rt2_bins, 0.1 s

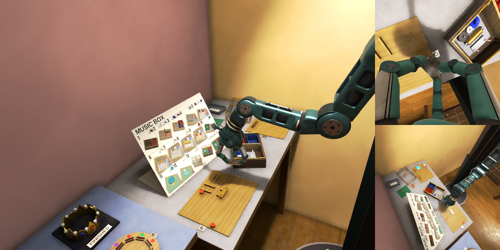R 395 -295 97, -14 -15 -98, -99 11 12, 36, tips 0 -32 152, 10 6 145, -31 18 153. Base. Camera 727 496 734, -17 -86 -48, -96 25 -10

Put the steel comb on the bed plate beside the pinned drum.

0 122 123 128 131 126 152 217 128 128 128 128 128 128 128 128 128 128 128 128
